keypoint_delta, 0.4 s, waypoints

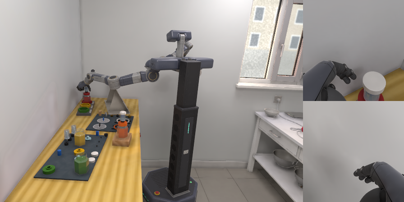R 286 337 2303, 0 100 0, -47 0 88, 96, tips 15 -12 123, 21 106 124, 4 106 125, -13 107 122, -28 104 102. L -586 577 2078, 6 83 56, 99 1 -11, 75, tips 15 -2 125, 24 -92 126, 6 -92 125, -10 -40 66, -21 -39 60. Base. Camera 739, 2 30 95, 100 -6 0

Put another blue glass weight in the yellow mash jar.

R500500500 L521501466540499438578500517t500500500i500500500m500500500r500500500l500500500 B500500500
